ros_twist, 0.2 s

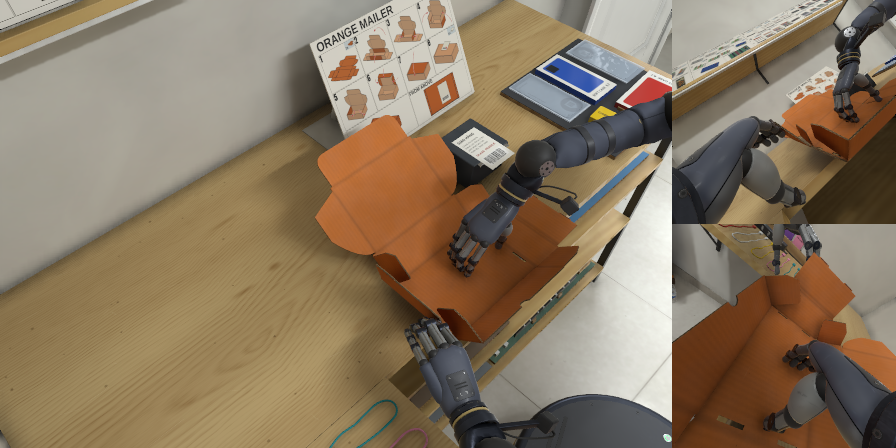R 485 -57 866, 2 1 -100, 41 91 2, 85, tips 13 -4 124, 21 96 125, 4 95 125, -13 97 121, -28 98 106. L 488 219 929, 52 -50 -69, -50 49 -72, 84, tips 15 3 124, 21 -97 125, 4 -96 125, -12 -97 122, -28 -97 106. Base. Camera 406 742 1855, 29 -58 -76, -89 -45 0

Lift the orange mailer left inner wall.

right_twist: {linear: {x: 0.000, y: 0.000, z: 0.000}, angular: {x: 0.00, y: 0.00, z: 0.00}}
right_gripper: {position: 0.082}
right_thumb: {thumb_x: 0.000, thumb_y: 0.000, thumb_z: 0.000}
right_index: {index_x: 0.000, index_y: 0.000, index_z: 0.000}
right_middle: {middle_x: 0.000, middle_y: 0.000, middle_z: 0.000}
right_ring: {ring_x: 0.000, ring_y: 0.000, ring_z: 0.000}
right_little: {little_x: 0.000, little_y: 0.000, little_z: 0.000}
left_twist: {linear: {x: 0.001, y: -0.043, z: 0.042}, angular: {x: 0.12, y: 0.08, z: -0.71}}
left_gripper: {position: 0.084}
left_thumb: {thumb_x: 0.000, thumb_y: 0.000, thumb_z: 0.000}
left_index: {index_x: 0.000, index_y: 0.000, index_z: 0.000}
left_middle: {middle_x: 0.000, middle_y: 0.000, middle_z: 0.000}
left_ring: {ring_x: 0.000, ring_y: 0.000, ring_z: 0.000}
left_little: {little_x: 0.000, little_y: 0.000, little_z: 0.000}
cmd_vel: {linear: {x: 0.000, y: 0.000}, angular: {z: 0.00}}
